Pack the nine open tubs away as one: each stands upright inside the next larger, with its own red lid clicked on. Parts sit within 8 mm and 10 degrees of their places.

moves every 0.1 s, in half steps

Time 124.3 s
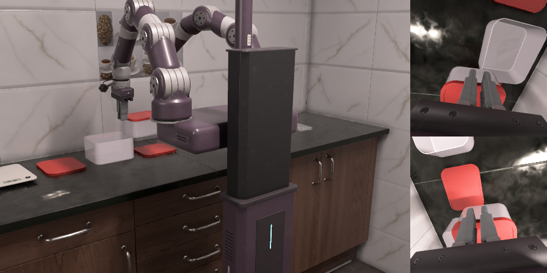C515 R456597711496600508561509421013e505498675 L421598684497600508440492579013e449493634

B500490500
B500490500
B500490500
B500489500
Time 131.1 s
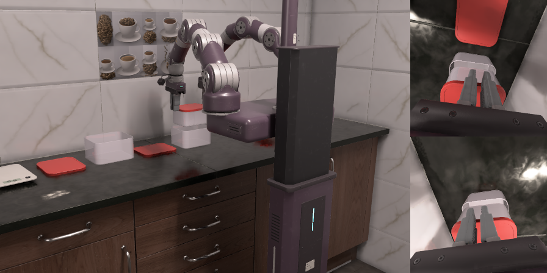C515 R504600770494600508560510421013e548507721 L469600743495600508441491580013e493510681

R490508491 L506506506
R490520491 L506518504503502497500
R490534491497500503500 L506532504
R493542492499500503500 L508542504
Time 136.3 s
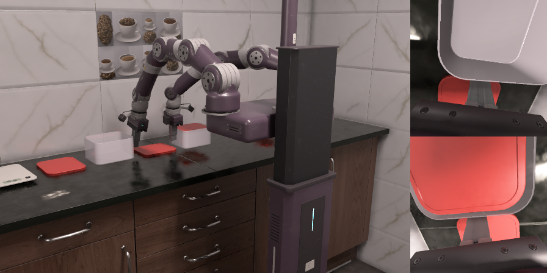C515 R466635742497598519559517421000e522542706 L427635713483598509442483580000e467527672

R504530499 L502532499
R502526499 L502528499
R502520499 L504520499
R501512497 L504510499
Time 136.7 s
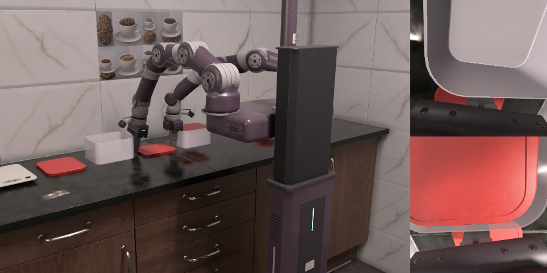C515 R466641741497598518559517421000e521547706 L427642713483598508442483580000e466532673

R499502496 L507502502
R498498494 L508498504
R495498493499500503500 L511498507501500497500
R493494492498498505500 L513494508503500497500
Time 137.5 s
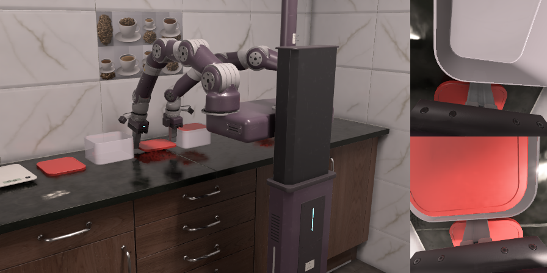C515 R466635741497598519559517421000e521541705 L427634713484598509442483580000e468526672

R499396496 L521400512
R508394506 L535400520
R535418526 L561424542
R562450544 L588456562
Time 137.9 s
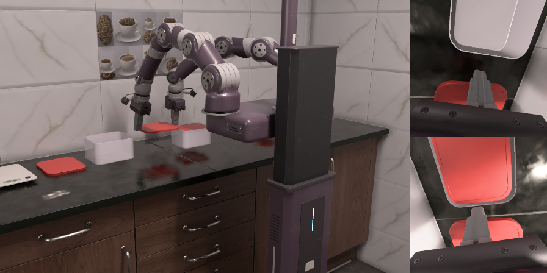C515 R470616744497598519559517421000e526524706 L432616716483598509442483580000e474512670

R577474556496500506500 L603478574
R578484557 L608488576
R578490557 L608494576504500494500
R576492554498498505500 L608496576
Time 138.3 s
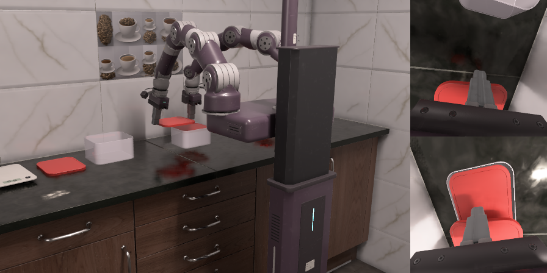C515 R489613758496598518559517421000e536516714 L450613730483598508442483580000e485512677

R568494548 L599498571506502494500
R556500539 L590502564
R537506527 L573508551
R520512514 L554510538506502494500
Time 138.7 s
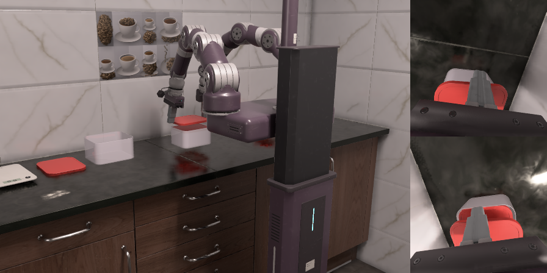C515 R503614769496598518559517421000e544513720 L465615741483598507442484580000e493516683

R503508501 L535506526
L523500517
hold
R486496486496498506500
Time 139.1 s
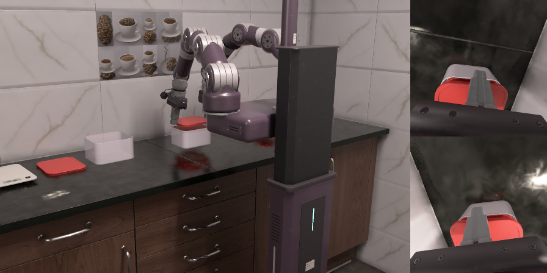C515 R505615771496598518559517421000e545514722 L467616742483598508442484580000e494518684

hold
hold
R485512486496500508500 L515504512505502496500
R485524486 L513514512504502499500
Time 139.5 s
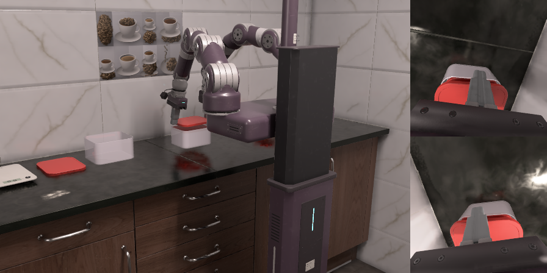C515 R506616771496598518559517421000e545515722 L467617742483598507442484580000e494518685

R485524486 L513518512
R485518488496498508500 L515516512
R485518488 L517516511
R487518488 L517516511
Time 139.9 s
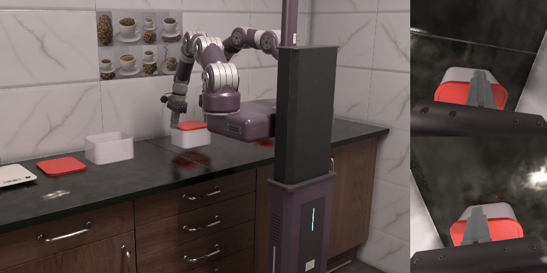C515 R505622771495598517558517421000e544518723 L467622742482598507443484580000e494522686

R487516488 L516516509
R485516488 L515514512
L515514512
R487516488
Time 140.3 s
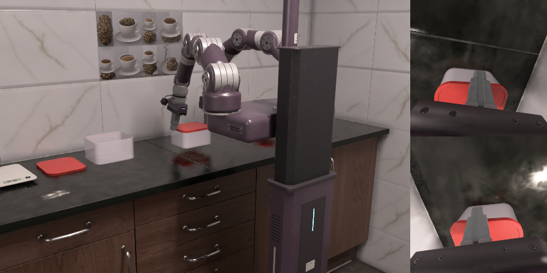C515 R505623771494598518558518421000e544519724 L467623742482598508443483580000e494524686

hold
hold
R485500486 L514496510
R483482487 L510478509
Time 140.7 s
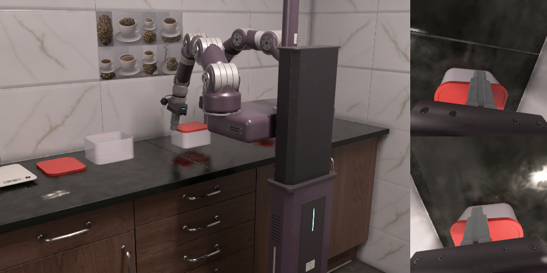C515 R505623771494598517558517421000e544519724 L467623742482598507443484580000e494523686

R478454485 L505452507
R472428480 L499424503
R466412476499498504500 L492412494505500496500
R462410475 L485408495
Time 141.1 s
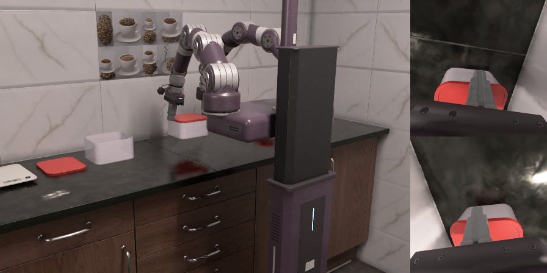C515 R502609769495598518559518421000e545512720 L463609741482598507443484580000e493515683

R459418481 L482418496503498497500
R462430484497498503500 L483430500
R468444488 L489444500
R476456487 L496456501
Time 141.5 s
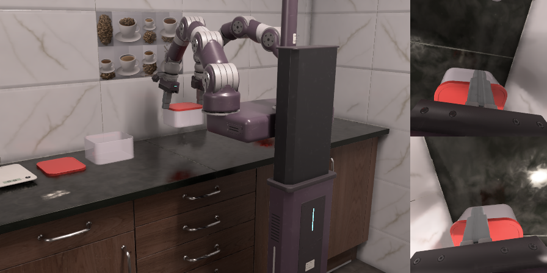C515 R496597768496598518559517421000e544506716 L458597739482598507442484580000e492508678

R483474487 L503472501
R488486489
hold
hold
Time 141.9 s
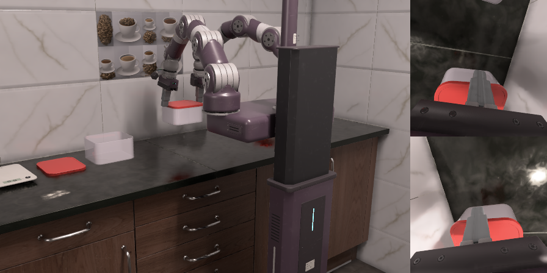C515 R496595768495598517559517421000e544506716 L458595739482598507442484580000e491506678

hold
hold
hold
B500505500
B500515500
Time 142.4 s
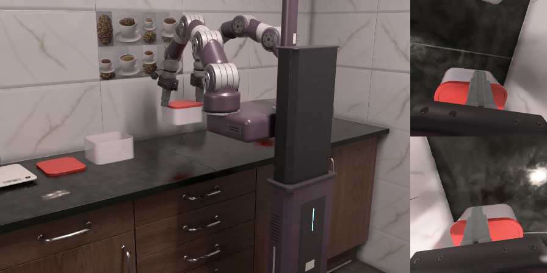C515 R496595767495598517559517421000e544506716 L457595739482598507442484580000e491506677

B500526499
B500537499
B500546499
B500554499
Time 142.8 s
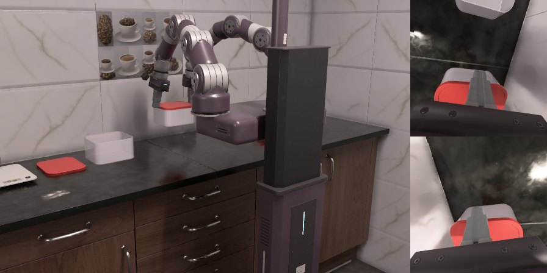C515 R484595759495598517559517421000e532506707 L446595731482598507442484580000e479506668

B500560499
B500566499
B500568499
B500570499
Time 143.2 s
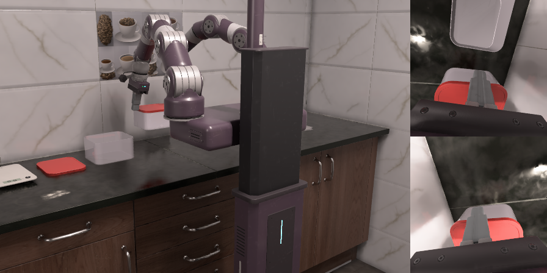C515 R463595743495598517558517421000e511506691 L425595715482598507442484580000e458506653

B500569499
B500567499
B500562500
B500556500
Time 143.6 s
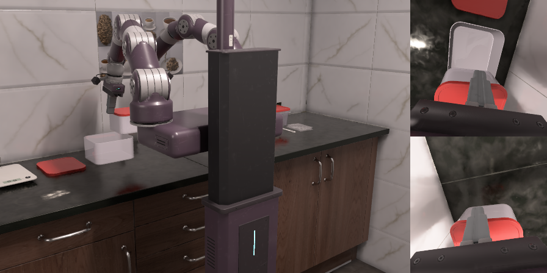C515 R443595728495598518558517421000e489506674 L404595700482598507442484580000e435506636

L513494508504500499500 B500548499
B500539499
B500530500
B500519500
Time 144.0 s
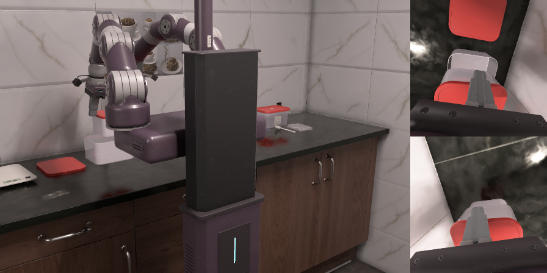C515 R426595716496598518558517421000e475506664 L388595688482598507442483580000e422506626

hold
hold
hold
B500500500
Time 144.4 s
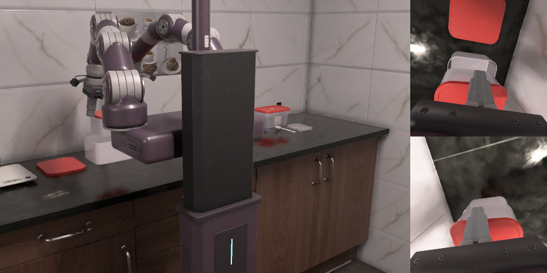C515 R426595715495598517558517420000e474506663 L387595687481598507443483580000e420506625

L508494504
hold
hold
hold
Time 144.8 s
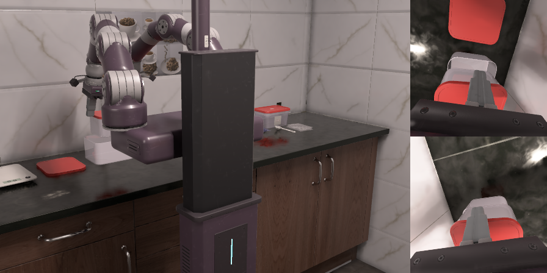C515 R425595715495598518558517420000e473506663 L387595687482598507442483580000e420506625

R491494493 L511494507
R480492490 L499492504
R468490488499498504500 L488492502505500496500
R464496487 L484498502
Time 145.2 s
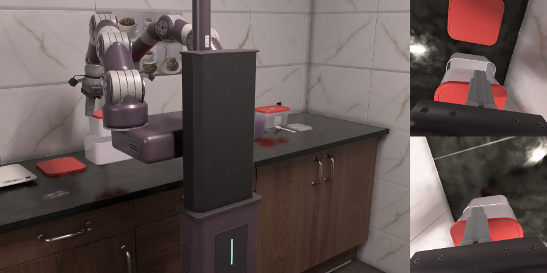C515 R423595715495598518558517421000e472507663 L385595687482598507442483580000e419507625

R468500488 L488504502505500496500
R479502488499498503500 L499502503
hold
hold
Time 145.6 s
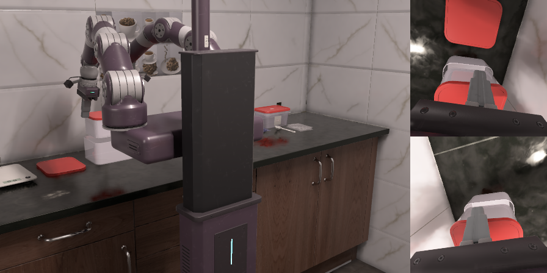C515 R420596714496598518559517421000e470509663 L382596686482598508442483580000e417507625

hold
L510494505
hold
R490498491 L510500505
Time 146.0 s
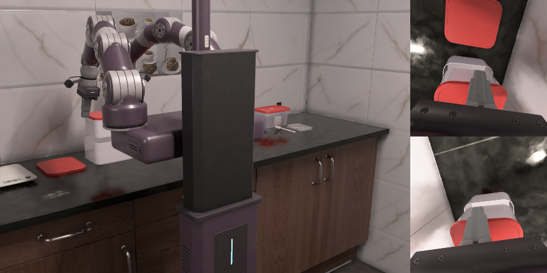C515 R420596714496598518559517421000e470509663 L382596686482598508442483580000e417507625

R488506491499498504500 L510510503505500496500
R488522491 L508524504
R490538491 L508540504
R493548492 L508550504
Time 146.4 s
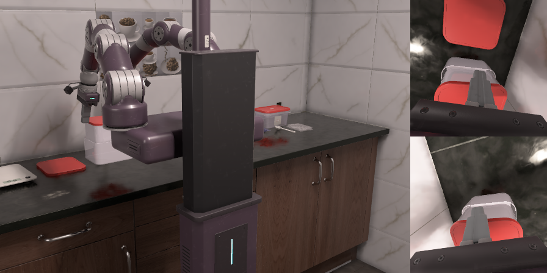C515 R420603714496598519559518421000e469512664 L381603686483598509442483580000e416510626

R495554491 L510554505
R495552493501500502500 L510552503
R495552493 L510552503
R494542494 L508542504
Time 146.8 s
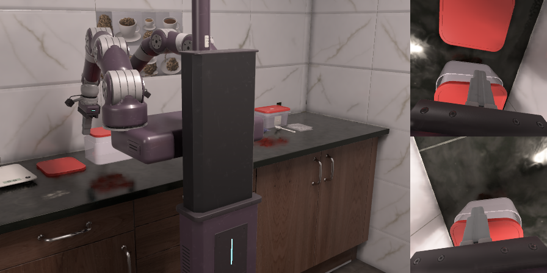C515 R420615714497598519559517421000e467519665 L382616686483598509442483579000e415517628

R493530492 L507530502502500499500
R495514493 L508512504
L510502503
R495494493
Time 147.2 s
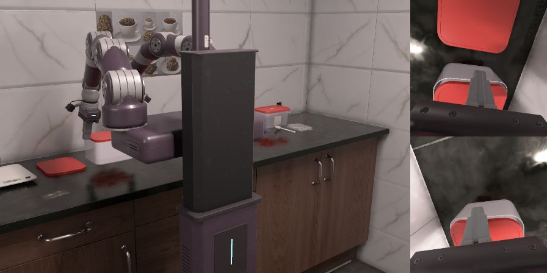C515 R420618714496598519559518421000e466522666 L382619686482598508442483579000e415520630

hold
L506494504
hold
R492496494499498504500 L506494504504500499500
R492498494500498506500 L506496504504500501500
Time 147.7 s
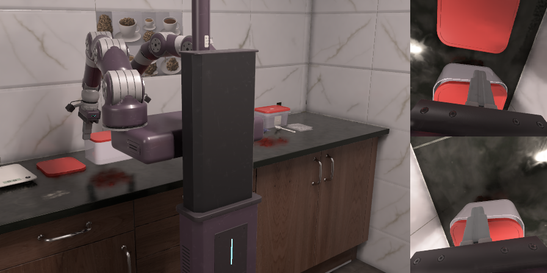C515 R420619714496598519559518422000e466522666 L381619686482598509442482579000e415520630

R497498497 L506496504
R502496499503500501500 L504494501503500501500
R505494502 L499492498501500502500
R510492503 L495492493
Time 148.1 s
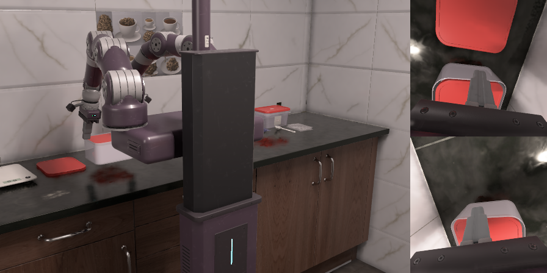C515 R420618715495598521559520422000e466521666 L381619686480598509442481579000e415520630

R510486503 L493488492
R504476499497500499500 L496476495499500498500
R498474494496500495513 L501474496497500497513
R495484491494500494500 L503484497494500494500
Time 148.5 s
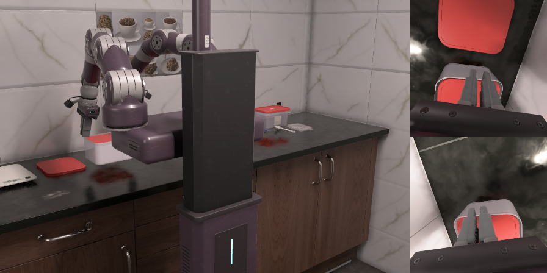C515 R420614715497598519560517422013e467519666 L380615685482598508442483580013e415518629

R495494491494500496500 L501496497494500494500
R496498495 L499500498
L501498497
hold
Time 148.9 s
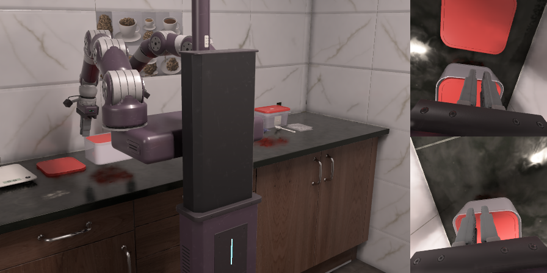C515 R419614714498599517560514421013e466520666 L380615685484599506441486580013e414519629

hold
hold
hold
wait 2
L501498496
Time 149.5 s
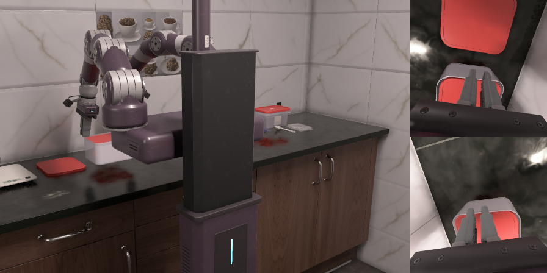C515 R420614714498599517560514421013e466520666 L380615685484599506442486580013e414519629

R501498496
hold
R501498497
hold
hold
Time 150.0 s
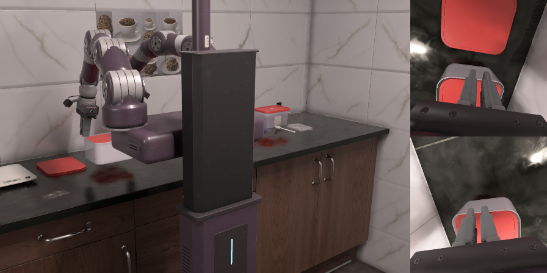C515 R419614714498599517560515421013e466520666 L380615685484599506442486580013e414519629

L501498497 B500504500
B500514500
B500527499
R495496493499500498500 B500541499
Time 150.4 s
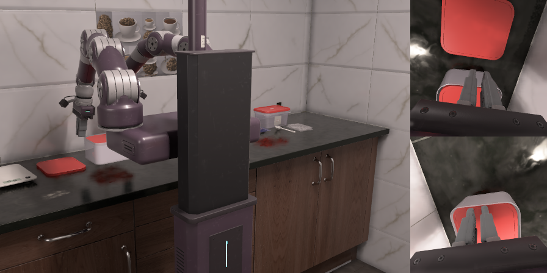C515 R414614710498599516560514421013e461520663 L375615681484599505442486580013e409519626

B500552499
B501559499
R499498496 B501561499
B500560500
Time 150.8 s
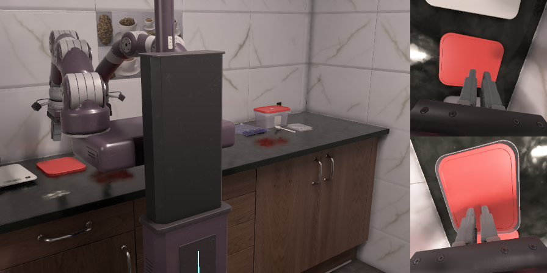C515 R393614695499599516560514421013e442521649 L354615666484599506442486580013e390519612

B500555500
B500547499
B500536499
L505498502498500501500 B500521500
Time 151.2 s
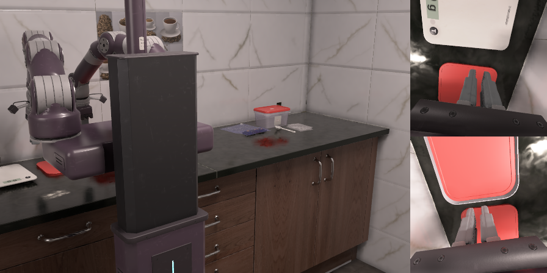C515 R379614684499599516559514421013e426521637 L339615655485599506442486580013e374519600

hold
hold
hold
hold
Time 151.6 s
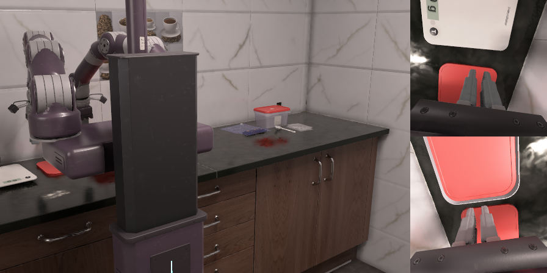C515 R380614685498599516559514421013e425521636 L340615656484599505442487580013e373519600

hold
hold
hold
hold
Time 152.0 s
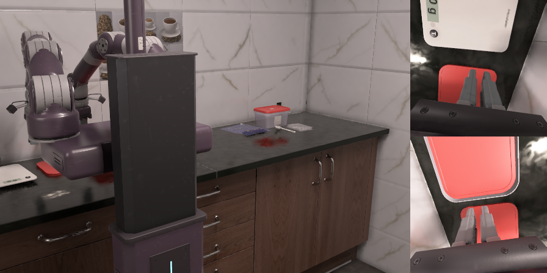C515 R379614684499599516559514421013e425521636 L339615655484599505442487580013e373519599

R502512499 L504512499
R501528496497500499500 L503528497497500499500
R498546494497500497500 L501546497497500497500
R496556495497500497500 L501554497497500497500
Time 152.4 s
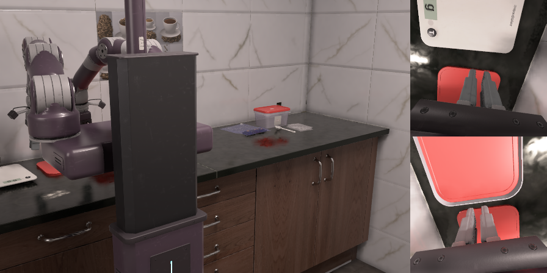C515 R378622684500599514560511421013e423525637 L339622655486599503442489580013e372524601

R497560497497500497500 L501558497497500497500
R499556496497500499500 L503554497499500496500
R501544496497500499500 L503544497499500498500
R501532496 L503532497499500498500
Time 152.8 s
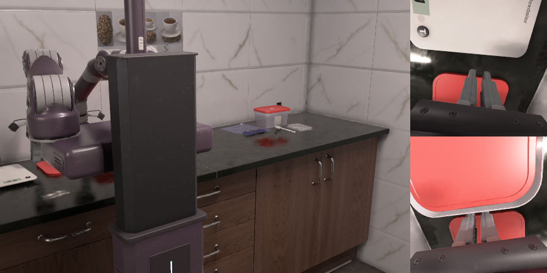C515 R378633683502599512560508420013e421536639 L340633655488599501442492581013e370533603

R501516497 L501518497
R501504497
hold
hold
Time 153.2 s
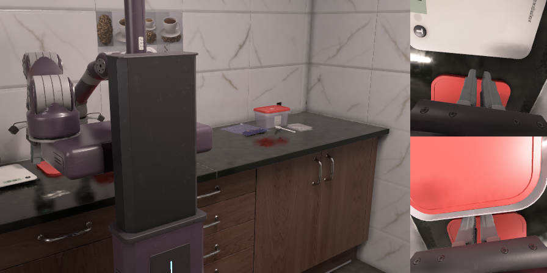C515 R378634683502599512560508420013e421538639 L340635655488599501441492581013e370536603

R501510497 L501510497
R499524498500502500500 L501524497
R499530498 L501530497
R501528497 L499526498501500502500
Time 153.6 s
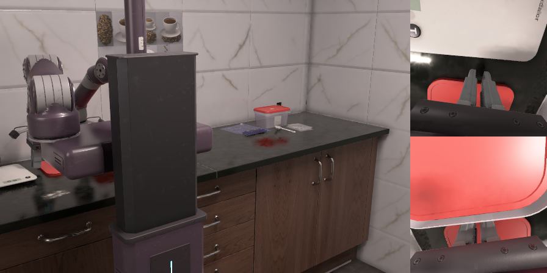C515 R377639683502599512559508420013e420542639 L340640655488599501441492581013e370539604

R503520497 L501518497
R501510497 L504510499
R496504495 L507504502
R493500492 L510500505
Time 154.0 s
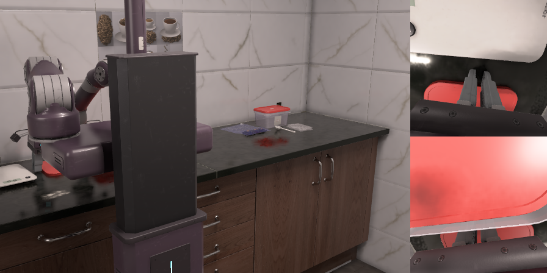C515 R377642683502599512559508420013e420545639 L340642655488599501442492581013e370542604

R490498491499500503500 L513498506501500497500
R490494491498498505500 L513494506502500495500
R490478491 L513478506
R490456491 L513456506
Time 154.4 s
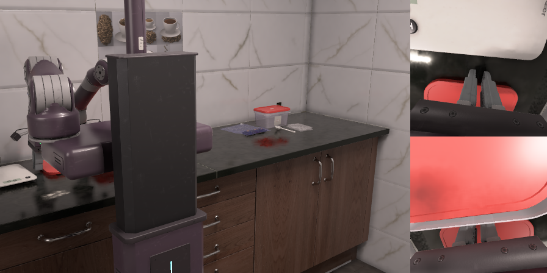C515 R376640682502599511560508420013e420544639 L341640656489599501441492581013e370541604

R492430488497498503500 L518430502504498499500
R495414487498494505500 L522414496503494497500
R499400485498488505500 L532400489503490497500
R505396483497484503500 L544396480503484497500
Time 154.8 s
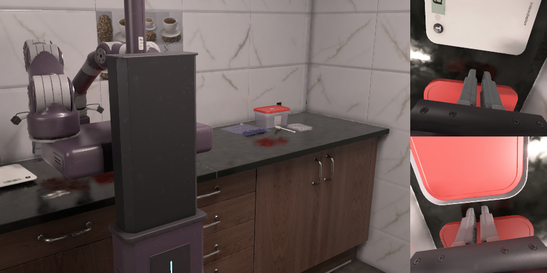C515 R378622682501599512564509424013e422529637 L343623653487599501437491577013e372526602

R512404479497476503500 L557404469503476497500
R516418473497468503500 L570420458502468495500
R518442468497464503500 L579440453502464495500
R518462466497462503500 L583460452502462495500
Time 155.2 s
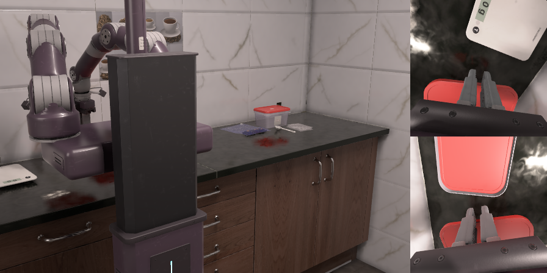C515 R383608678498599512580509441013e427513634 L356608642487599498421491560013e380507594

R517482464494462502500 L583478454502462495500
R518496462494462502500 L583494458505462496500
R519518459494460502500 L583512460505462496500
R519538457496462501500 L582532462505462496500
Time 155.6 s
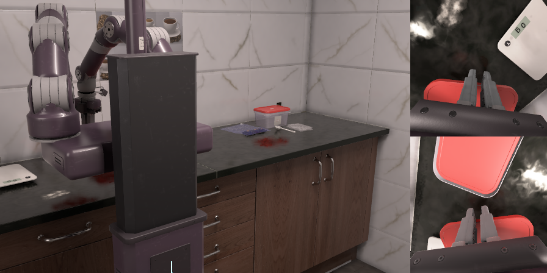C515 R387609673495599510593508466013e431508632 L372610631488599495407491536013e389499590

R518564460496468501500 L574558470505466496500
R515584463496472501500 L560578479506472498500
R510600469494480502500 L545590488506482498500
R506602475496488499500 L529594498506488498500
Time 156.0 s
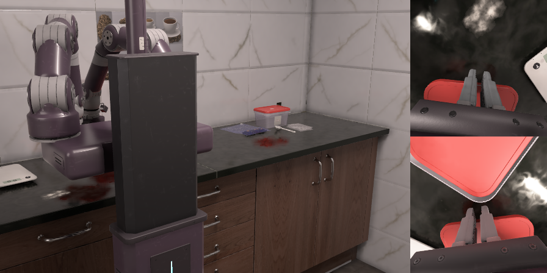C515 R390626669493599509598509482013e429515633 L383627624489599492402491518013e394507594

R505590479496494499500 L517584505506494498500
R504574482496496501500 L512568509
R503552484 L508546510508500499500
R504534486 L505528513
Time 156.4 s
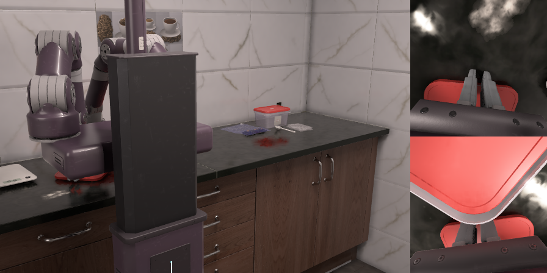C515 R390640668492599508598509485013e426526636 L384641623490599492402491516013e394519600

R504518486 L503510514
L503500514
hold
hold
